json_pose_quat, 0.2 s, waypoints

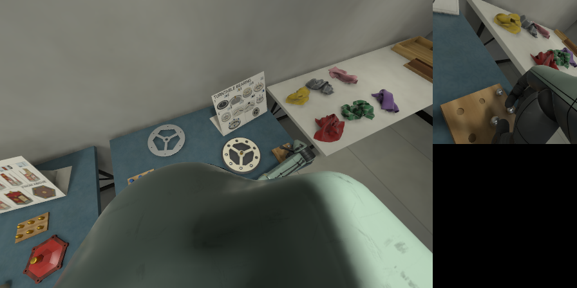R 203 -628 822, 0 0 -100, 43 -90 0, 13, tips 22 34 129, 23 79 131, 8 52 89, -14 48 80. Base. Camera 86 -30 1678, 41 -22 -89, -47 -88 0
{"arm": {"position": [0.203, -0.628, 0.822], "rotation": [0.001, 0.975, 0.221, 0.000], "gripper": 0.013, "thumb": [0.022, 0.034, 0.129], "index": [0.023, 0.079, 0.131], "middle": [0.008, 0.052, 0.089], "ring": [-0.014, 0.048, 0.080]}, "base": [0.000, 0.000, 0.000]}

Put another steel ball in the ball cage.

{"arm": {"position": [0.202, -0.628, 0.800], "gripper": 0.014, "thumb": [0.022, 0.033, 0.129], "ring": [-0.014, 0.049, 0.079]}}
